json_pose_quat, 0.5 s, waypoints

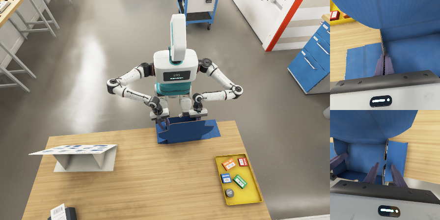R 471 -114 886, 22 25 -94, 0 -97 -26, 46. L 487 139 825, 60 3 -80, 4 -100 -1, 2. Base. Camera 1017 -134 1960, -54 2 -84, 7 100 -2
{"right": {"position": [0.471, -0.114, 0.886], "rotation": [0.128, -0.985, 0.014, -0.111], "gripper": 0.046}, "left": {"position": [0.487, 0.139, 0.825], "rotation": [0.010, -0.949, -0.016, -0.314], "gripper": 0.002}, "base": [0.000, 0.000, 0.000]}

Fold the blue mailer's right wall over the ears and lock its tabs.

{"right": {"position": [0.472, -0.132, 0.929], "rotation": [0.131, -0.985, 0.014, -0.111]}, "left": {"position": [0.487, 0.139, 0.824], "rotation": [0.014, -0.950, -0.012, -0.311], "gripper": 0.000}}
